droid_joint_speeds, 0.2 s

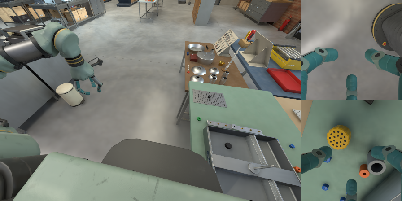R joints 108 93 -134 59 -101 71 36, 251 -789 97, 4 -12 -99, 1 99 -12, 65, tips 0 -41 147, 35 20 147, -35 20 147. L joints 106 71 -97 114 -121 118 -87, 409 383 290, 0 0 -100, 0 -100 0, 46, tips 0 31 147, 27 -16 147, -27 -15 147. Torso joints 481. Base. Camera 98 13 661, 62 13 -78, 20 -98 0

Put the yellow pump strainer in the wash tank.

[-0.89, -0.38, 0.06, -0.78, 1.23, -0.24, -0.64, 0.53, 0.000, 0.000, 0.000, 0.000, 0.000, 0.000, 0.000, 0.000, 0.000, 0.14, -0.01, -0.10, -0.01, 0.05, 0.01, -0.01, 0.68, 0.000, 0.000, 0.000, 0.000, 0.000, 0.000, 0.000, 0.000, 0.000, -0.022, 0.000, 0.000, 0.00]
